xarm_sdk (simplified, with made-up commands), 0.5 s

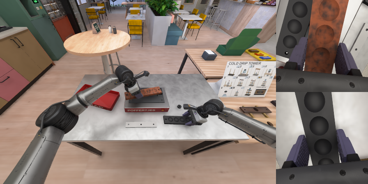R 497 -322 21, 2 40 -92, 100 -4 0, 53. L 619 -4 150, 10 -42 -90, -97 -23 0, 53. Base. Head 0 49. Camera 238 0 590, 66 0 -75, 0 -100 0
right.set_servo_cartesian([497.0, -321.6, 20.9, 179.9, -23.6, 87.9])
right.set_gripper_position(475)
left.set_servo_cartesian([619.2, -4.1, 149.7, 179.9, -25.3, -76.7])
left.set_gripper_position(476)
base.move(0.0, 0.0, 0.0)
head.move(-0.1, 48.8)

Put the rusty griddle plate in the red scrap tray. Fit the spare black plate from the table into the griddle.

right.set_servo_cartesian([497.6, -321.4, 63.2, 179.9, -23.6, 88.0])
right.set_gripper_position(385)
left.set_servo_cartesian([630.3, 38.4, 152.2, 179.8, -25.8, -54.9])
left.set_gripper_position(385)
